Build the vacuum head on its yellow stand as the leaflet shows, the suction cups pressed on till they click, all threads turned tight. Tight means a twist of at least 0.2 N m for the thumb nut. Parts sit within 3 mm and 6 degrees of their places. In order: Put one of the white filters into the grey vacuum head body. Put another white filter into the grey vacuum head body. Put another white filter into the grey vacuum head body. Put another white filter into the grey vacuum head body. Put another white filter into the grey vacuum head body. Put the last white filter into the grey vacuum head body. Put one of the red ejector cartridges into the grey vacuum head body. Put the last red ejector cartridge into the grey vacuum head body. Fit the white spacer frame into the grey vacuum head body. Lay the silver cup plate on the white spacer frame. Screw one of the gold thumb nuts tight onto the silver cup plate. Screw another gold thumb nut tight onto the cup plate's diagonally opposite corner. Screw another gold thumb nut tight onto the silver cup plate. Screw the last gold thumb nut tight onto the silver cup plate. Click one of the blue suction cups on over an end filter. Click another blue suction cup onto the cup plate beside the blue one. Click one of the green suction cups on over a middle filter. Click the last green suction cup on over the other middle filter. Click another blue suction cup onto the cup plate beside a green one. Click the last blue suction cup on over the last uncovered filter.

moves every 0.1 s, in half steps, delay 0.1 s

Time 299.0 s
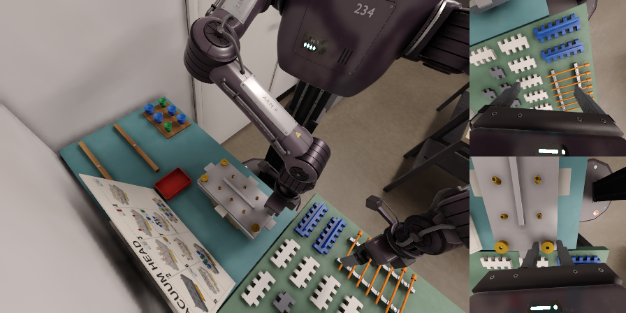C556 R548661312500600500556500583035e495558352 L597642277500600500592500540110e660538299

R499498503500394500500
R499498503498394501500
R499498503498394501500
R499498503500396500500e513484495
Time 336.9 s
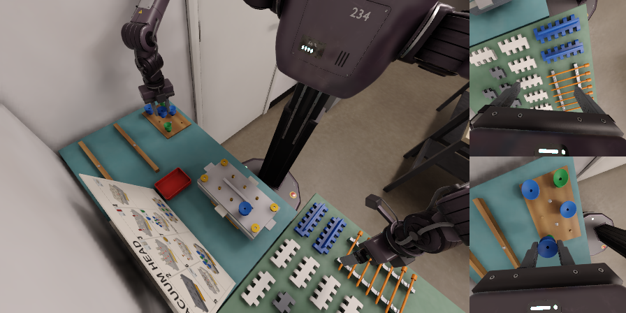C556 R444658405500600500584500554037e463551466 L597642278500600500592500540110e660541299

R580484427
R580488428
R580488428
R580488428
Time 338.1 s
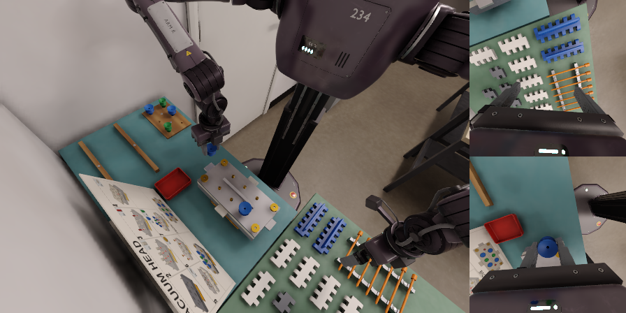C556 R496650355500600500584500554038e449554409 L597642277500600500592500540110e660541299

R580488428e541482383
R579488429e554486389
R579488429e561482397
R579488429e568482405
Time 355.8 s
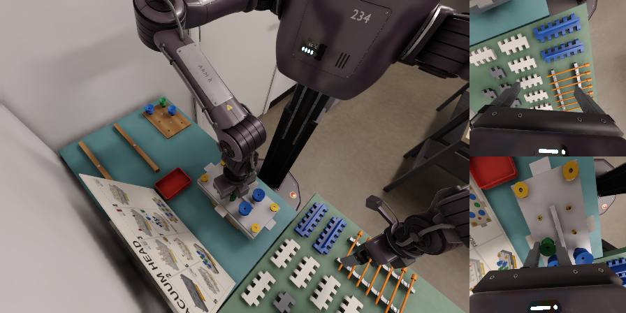C556 R513655318500600500584500554030e469554368 L597642277500600500592500540110e661541300

R499508503
hold
hold
hold
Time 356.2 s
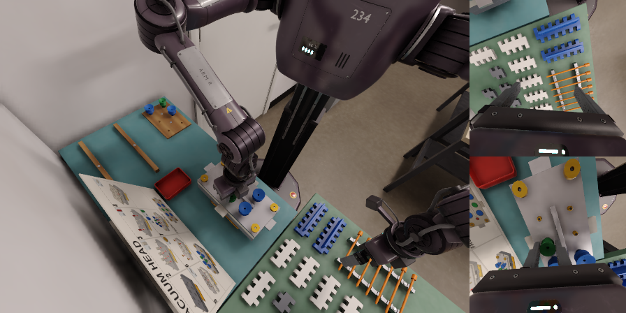C556 R513656318500600500584500554030e469555368 L597642277500600500592500540110e661541300

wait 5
R499502503
R499506503
R499510503
R499512503
hold
hold
R499506503
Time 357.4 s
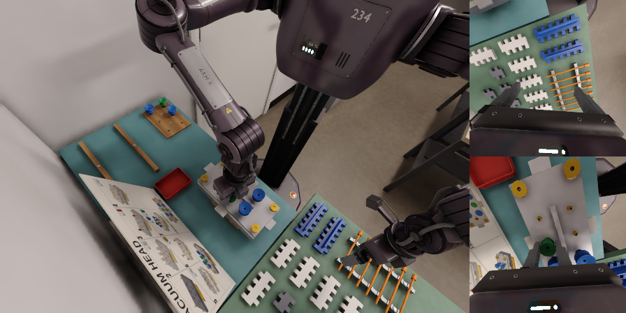C556 R513656318500600500584500554030e469555368 L597642277500600500592500540110e660541299

R499500503
R499498503
R499494503
hold
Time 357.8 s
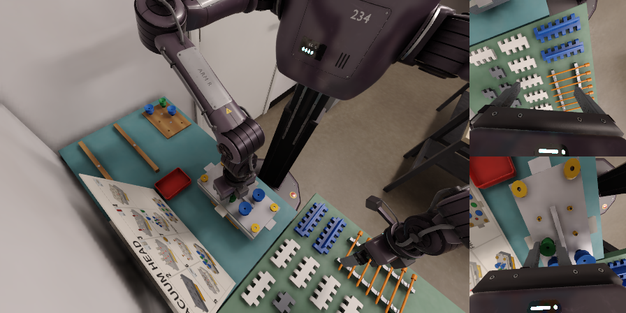C556 R513656318500600500584500554030e469555369 L597642277500600500592500540110e660541299

hold
R499498504
hold
R499498504500500500500
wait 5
R499498503500500500510
hold
hold
hold
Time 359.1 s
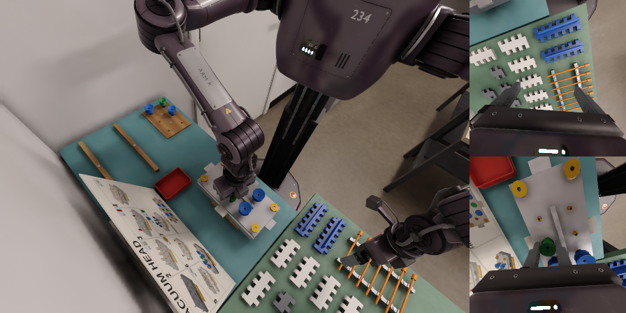C556 R513656318500600500584500554030e469555369 L597642277500600500592500540110e661541300

hold
hold
R501496504
R499482504
R496466508501502502504
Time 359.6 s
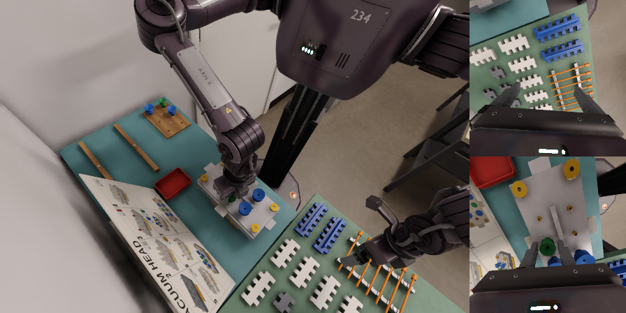C556 R513656318500600500584500554040e469555369 L597642277500600500592500540110e661541300

R487454522500504500500
R474452541500508500500
R458474566500512500500
R445498584500516500500
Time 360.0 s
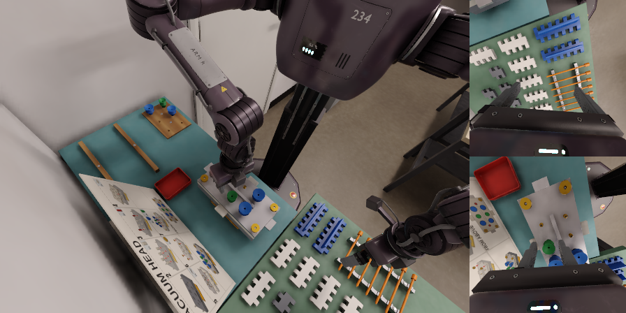C556 R509647324500600500586500550044e464550373 L598642277500600500592500540110e661541300

R442512591500518500500e451498582
R441512589500518500500
R443510589500518500500
R445512590500518500500
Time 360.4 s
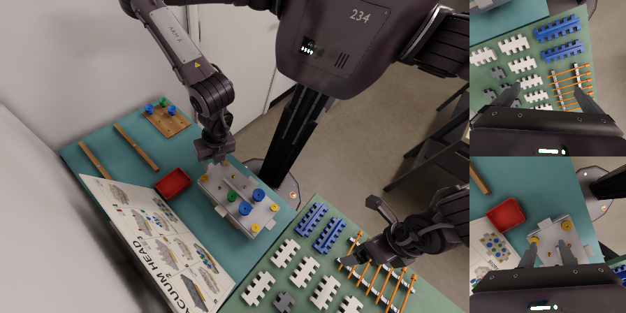C556 R496649343500600499592500538044e453550392 L597642277500600500592500540110e661541300

R443512591500518500500
R442512591502518499500
R442512591502518499500e494498608
R443512589500518500500e504496611
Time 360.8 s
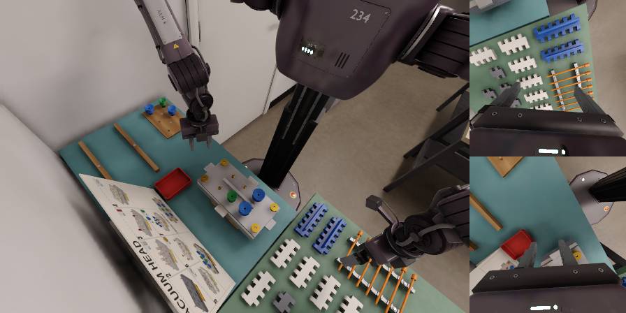C556 R484651363500600500597500525044e448551417 L597642277500600500592500540110e661541300

R442512587500518500500
R445512588500518500500
R443512591501518502500
R443510591501518502500
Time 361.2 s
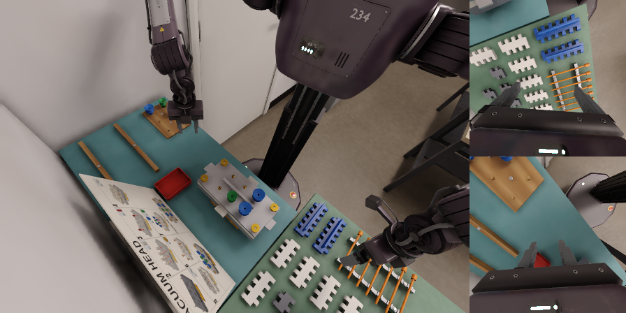C556 R471654382500600500599500511044e451551443 L597642277500600500592500540110e660541299

R443510589500518500500
R442510587500518500500
R445512588500518500500e553502570
R445512588500518500500e551502565
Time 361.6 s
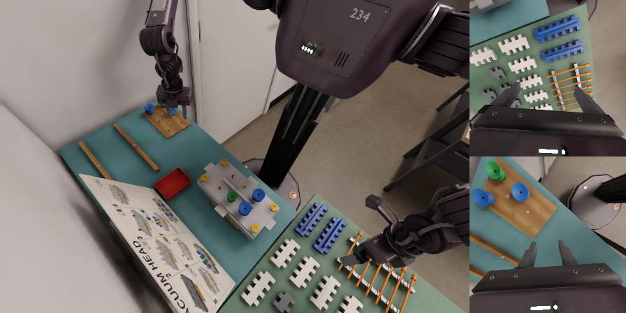C556 R458657402500600500600500498044e462551464 L597642277500600500592500540110e660541299

R445510588501518502500e547502549
R445510588501518502500e542500540
R442512587500520500500e532496531
R446512585500518500500e524496519
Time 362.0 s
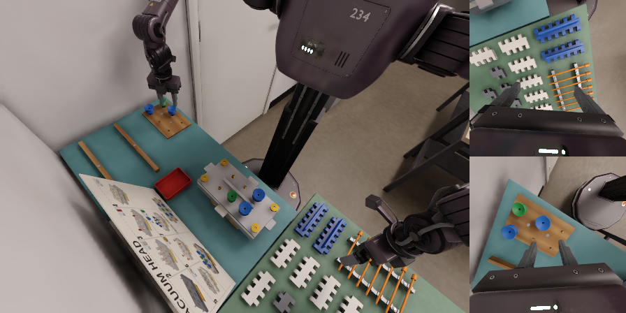C556 R445660421500600499599500484044e473551477 L597642277500600500592500540110e660541299

R450512580500518500500e517500513
R457516569501516502500e509500507
R469524549501510502500e497502497
R484530531e488504490
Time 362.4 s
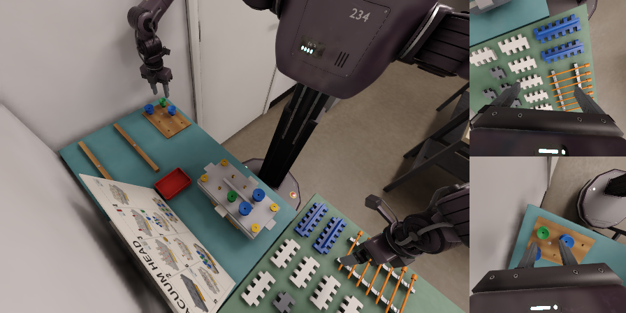C556 R435663437500600500596500471044e477551480 L597642277500600500592500540110e660541299

R494526513e488506490
R499518504e491504493
Re494500496
R504500501
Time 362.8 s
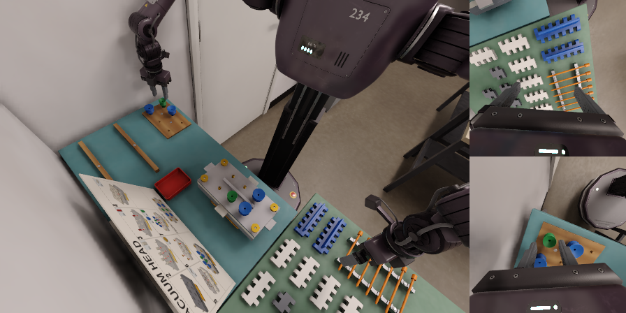C556 R433669440500600500596500471044e475552479 L597642277500600500592500540110e660541299

hold
hold
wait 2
R502498499
R504498499
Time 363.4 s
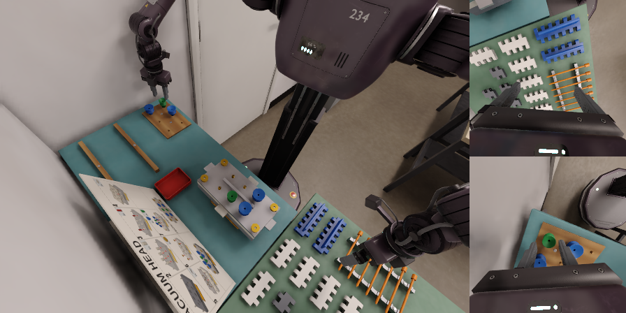C556 R433669440500600500596500471044e475551479 L597642277500600500592500540110e660541299

hold
R503500501500502500500
R503500501
hold
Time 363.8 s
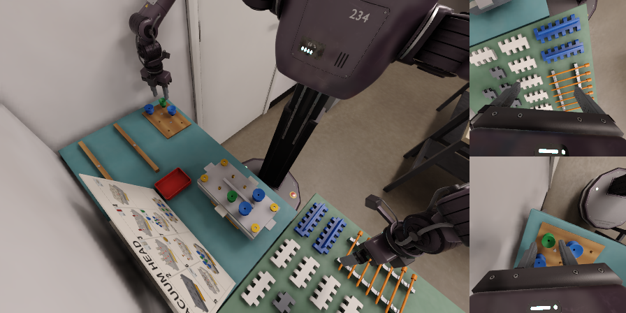C556 R433669439500600500595500470044e475551479 L597642277500600500592500540110e660541299

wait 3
R504508499
R504518499
R502526499
R503532501e472494474
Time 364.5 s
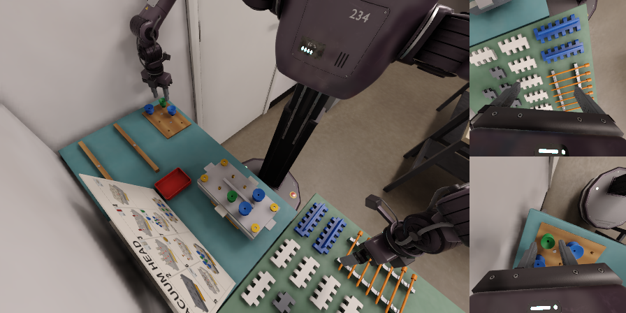C556 R433671439500600500595500470044e474552477 L597642277500600500592500540110e660541299

R503526501e472490474
R503514501e484494485
R504504501e494498494
hold
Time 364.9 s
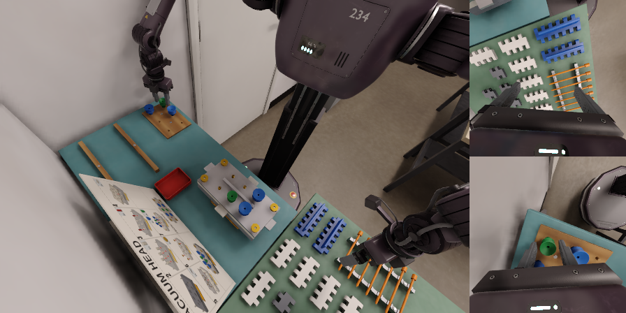C556 R433677439500600500595500470044e469550473 L597642277500600500592500540110e660541299

R503498501
R500500500500500500460
R502500499500500500460
R502498499500500500460
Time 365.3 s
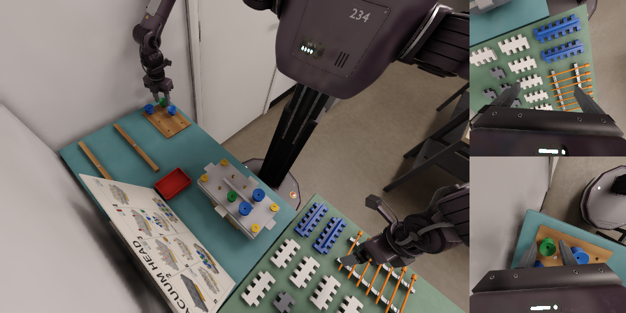C556 R434677439500600500595500470044e469550473 L597642277500600500592500540110e660541299

hold
hold
R503498501500500500469
R503496501
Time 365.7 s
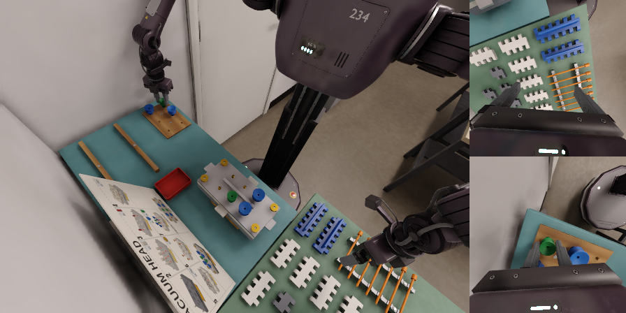C556 R434677439500600500595500470030e469550473 L597642277500600500592500540110e660541299

R503486501
R504474499
R513454489
R525438474500498500500
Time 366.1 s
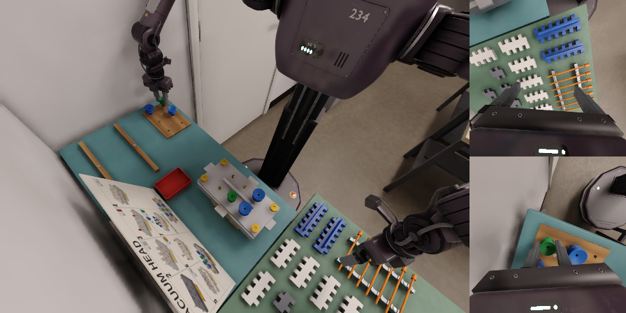C556 R434674439500600500595500470030e470550474 L597642277500600500592500540110e660541299

R542446453500496500500
R559462434500494500500e506502504
R566476423500494500500e491508493
R565482421500494500500e478508480
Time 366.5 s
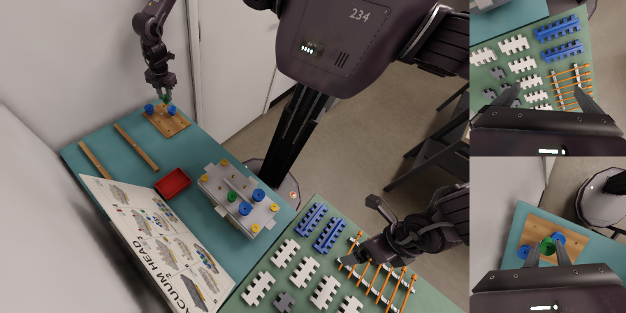C556 R442663429500600500596500473030e475548478 L597642278500600500592500540110e660541299

R565484421500494500500e468506471
R568486422500494500500e463510462
R568486422
R566484425500496500500
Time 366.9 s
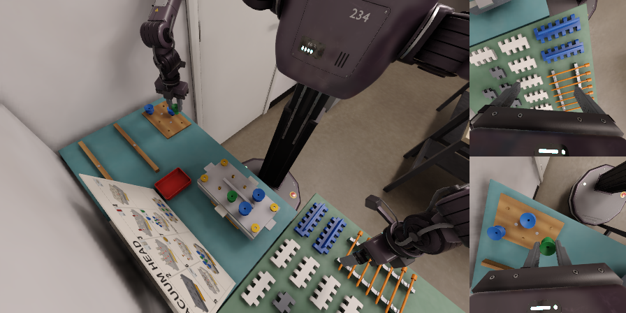C556 R456660411500600500597500477030e469550473 L597642277500600500592500540110e660541299

R566484425499494498500
R566484423499494498500
R566486423500494500500
R568486422500494500500
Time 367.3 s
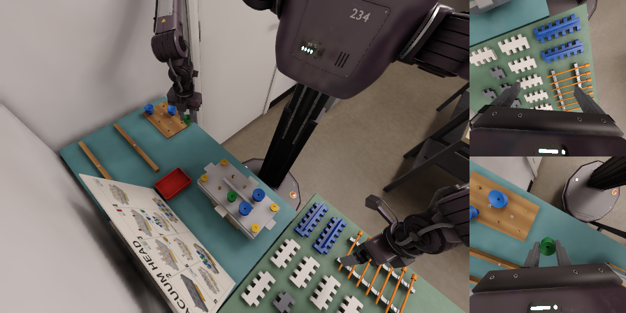C556 R471657394500600500598500480030e458551458 L597642277500600500592500540110e660541299

R566484423500494500500
R566484425499494498500e470500377
R566484425499494498500
R566484423498496501500
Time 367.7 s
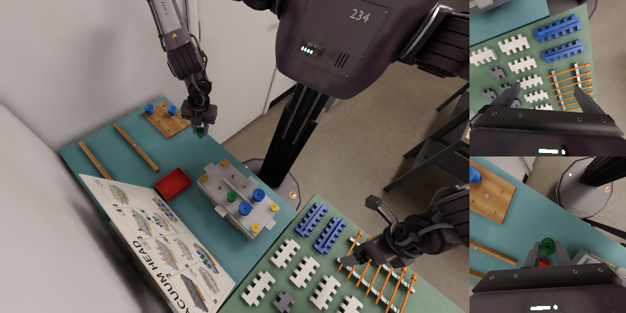C556 R485654377500600500599500485030e449553433 L597642277500600500592500540110e660541299

R566486423500496500500
R566484423500494500500
R566484423500494500500e525496380
R566486425500494500500
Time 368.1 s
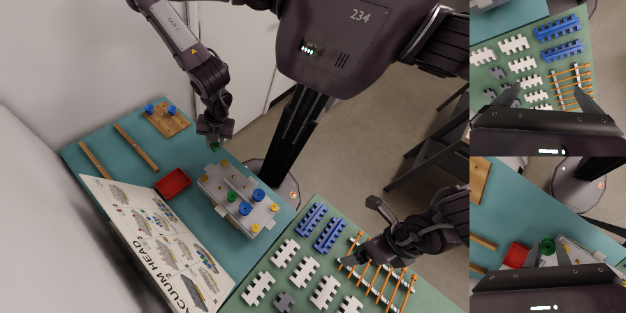C556 R499651359500600500599500489030e449554406 L597642277500600500592500540110e660541300

R564484424497494499500
R565484426497496499500e547488406
R558486432500496500500e551476411
R552488439500496500500e553480423
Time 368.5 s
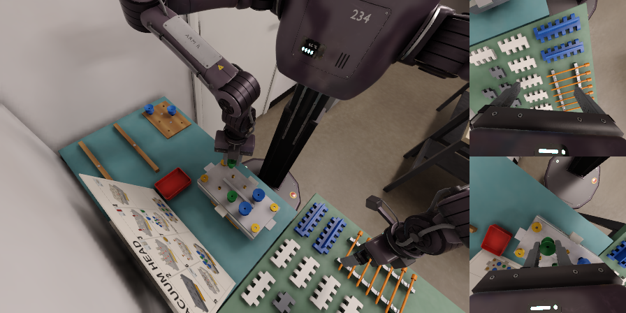C556 R514647342500600500600500493030e458552382 L597642277500600500592500540110e661541300

R544498450497496499500
R531506463497496499500
R517514481
R506518494
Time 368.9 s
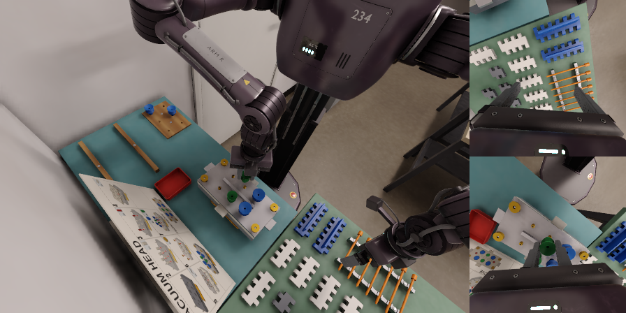C556 R524647330500600500600500496030e468550370 L598642277500600500592500540110e661541300

R502518499
R501514502
R499508504
hold
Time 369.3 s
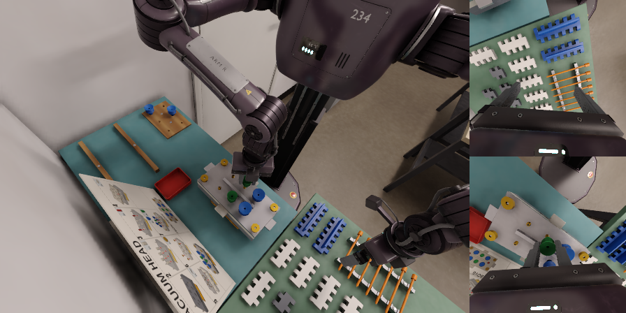C556 R525651329500600499600500496030e469553368 L597642277500600500592500540110e660541300

hold
hold
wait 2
R498498505
hold
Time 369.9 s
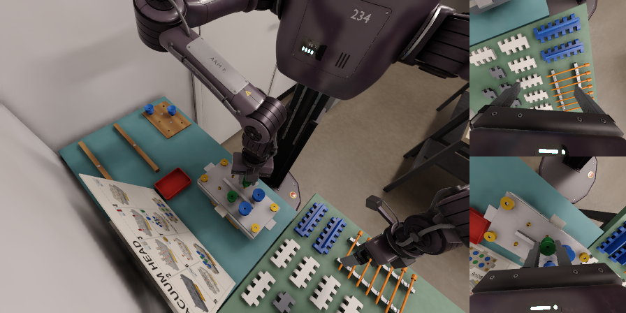C556 R525651329500600499600500496030e469553368 L597642277500600500592500540110e661541300

hold
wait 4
R499502503
R499504503
R501506502
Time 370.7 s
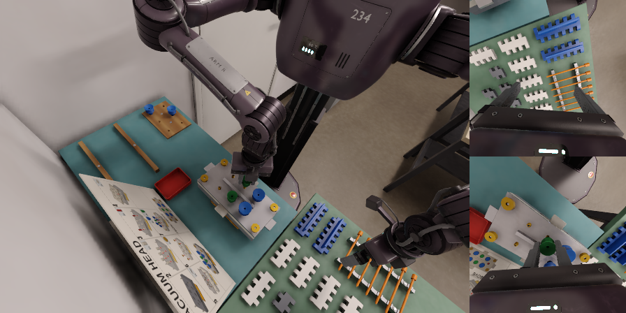C556 R524652329500600499600500496030e469553369 L597642277500600500592500540110e660541300

R501508502
R499510503
R499508503
R499508503
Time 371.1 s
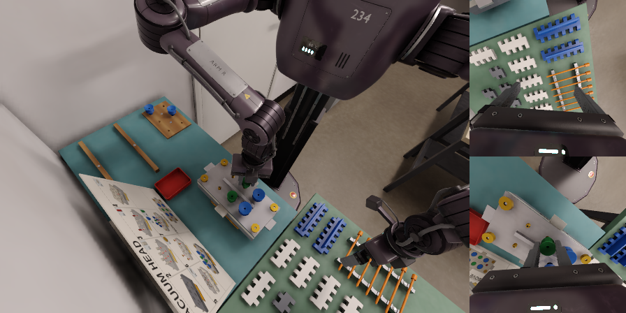C556 R524654329500600499600500496030e469554368 L597642277500600500592500540110e660541300

R499508503
R501508502500500500500
R501508502
R499506503
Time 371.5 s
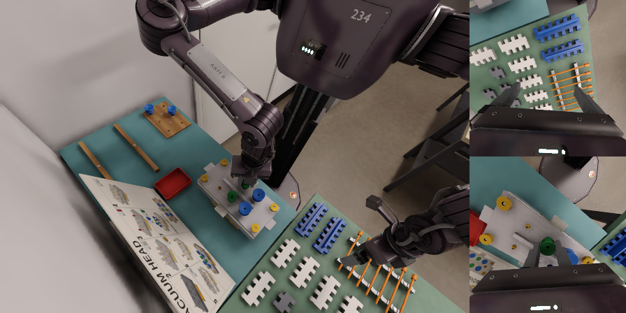C556 R524655329500600500600500496030e470556368 L597642277500600500592500540110e660541300

hold
hold
R499502503
R499506503
R499508503
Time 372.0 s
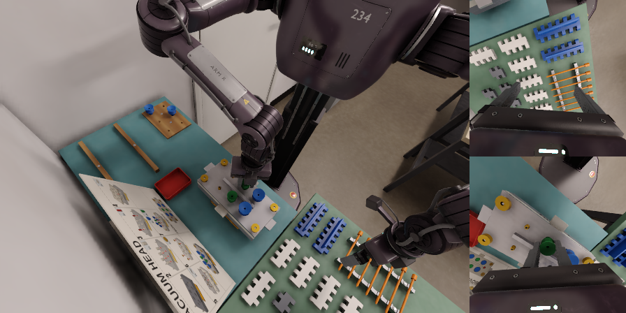C556 R524656329500600500600500496030e470556368 L597642277500600500592500540110e660541300

R499510503
R499512503
hold
R499506503
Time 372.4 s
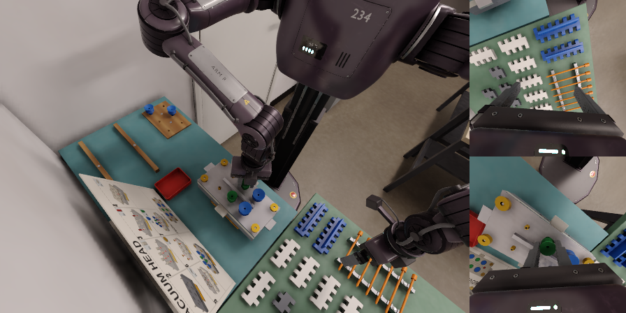C556 R524657329500600500600500496030e470556368 L597642277500600500592500540110e660541299

R499500503
R499496503
R501494502
hold
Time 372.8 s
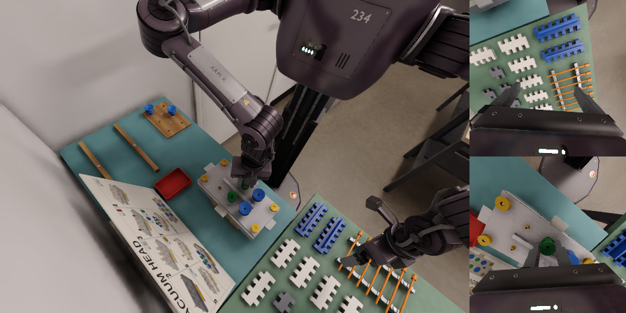C556 R524656329500600500600500496030e470556368 L597642277500600500592500540110e660541299

hold
hold
hold
R499498503
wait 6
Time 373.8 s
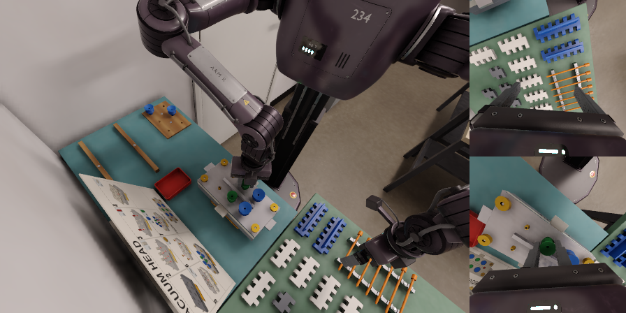C556 R524656329500600500600500496030e470556368 L597642277500600500592500540110e660541300

hold
R499498503500500500511
hold
hold
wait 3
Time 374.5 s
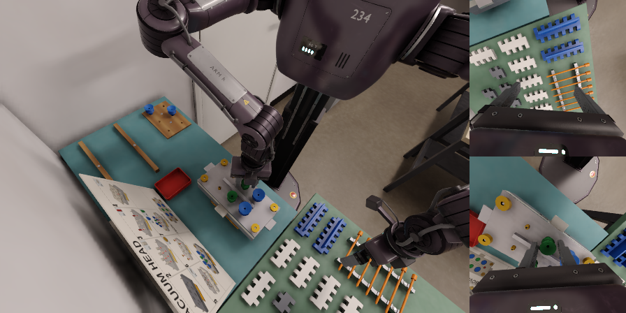C556 R524656329500600500600500496041e470556368 L597642277500600500592500540110e660541300

R501496504
R501482504
R496466506500500500512
R482454521
R469454543
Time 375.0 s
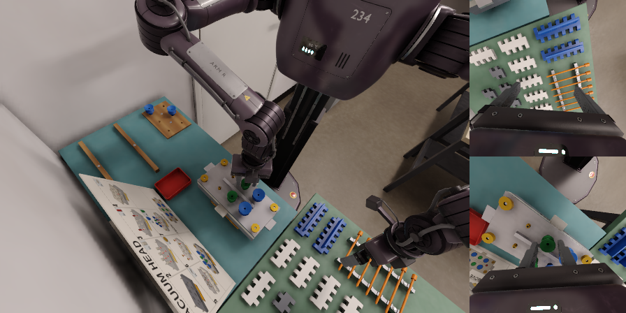C556 R524653329500600500600500496041e469554369 L597642277500600500592500540110e660541300

R451476564
R438502582e445492577
R431512586e447492587
R433514586
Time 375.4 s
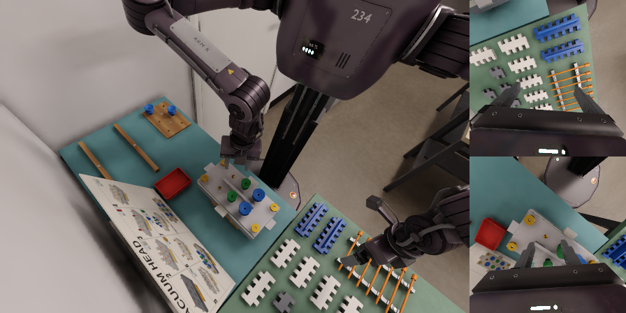C556 R514647342500600500600500496053e459551382 L597642277500600500592500540110e660541299

R434514588
R435514585
R433514586
R433514586
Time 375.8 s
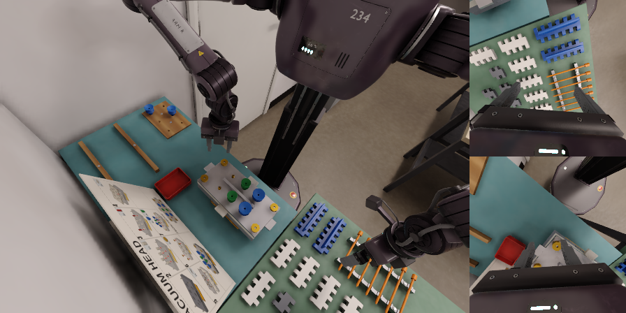C556 R499651360500600500600500496053e449551405 L597642277500600500592500540110e661541300

R433514586e499498628
R433514586
R434512583
R435512585
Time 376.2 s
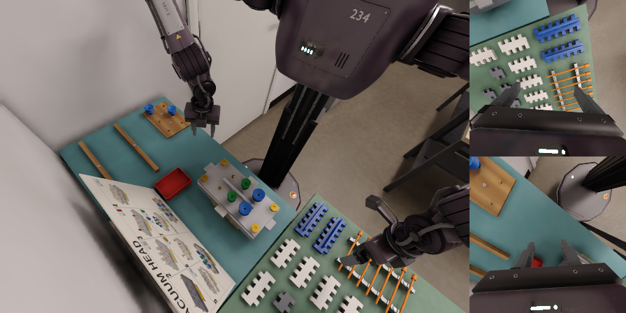C556 R484654379500600500600500496053e449551435 L597642277500600500592500540110e661541300

R433514586
R433514586
R433514586
R433514586
